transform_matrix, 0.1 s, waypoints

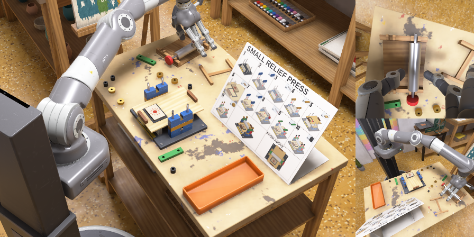R 860 112 83, 13 -3 -99, -20 -98 0, 43, tips 0 -35 176, 30 122 159, 0 32 178, -30 125 157. Base. Camera -530 -834 1305, 57 41 -71, 58 -81 0
matrix: 0.972 -0.197 0.128 0.860 -0.195 -0.980 -0.030 0.112 0.132 0.004 -0.991 0.083; gripper: 0.043; thumb: 0.000 -0.035 0.176; index: 0.030 0.122 0.159; middle: 0.000 0.032 0.178; ring: -0.030 0.125 0.157
base: 0.000 0.000 0.000

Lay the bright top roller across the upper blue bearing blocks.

matrix: 0.968 -0.209 0.137 0.861 -0.207 -0.978 -0.023 0.112 0.138 -0.006 -0.990 0.083; gripper: 0.042; thumb: 0.000 -0.034 0.176; index: 0.030 0.125 0.157; middle: 0.000 0.033 0.178
base: 0.001 0.000 -0.001
